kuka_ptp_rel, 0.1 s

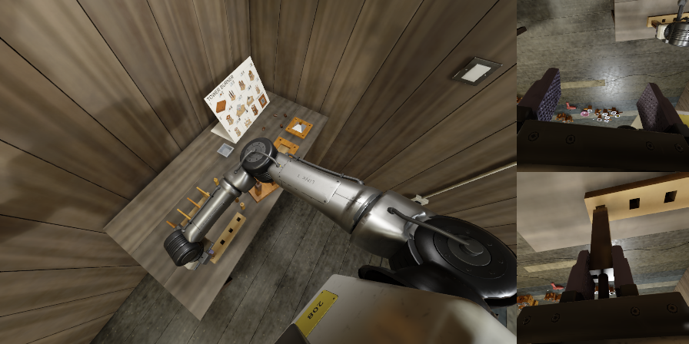R joints 69 1 -109 92 76 -74 80, 347 93 961, -13 -4 -99, 28 -96 0, 23. L joints 160 68 -127 115 123 -107 44, 352 380 1466, 0 0 -100, 0 -100 0, 94. Torso joints 523. Base. Head -40 63. Camera 208 -41 1652, 35 -29 -89, -65 -76 0

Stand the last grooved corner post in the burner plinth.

R: PTP_REL {A1 1.52, A2 0.94, A3 1.22, A4 2.07, A5 1.28, A6 -1.26, A7 -0.83}
R: GRIP(0.0)
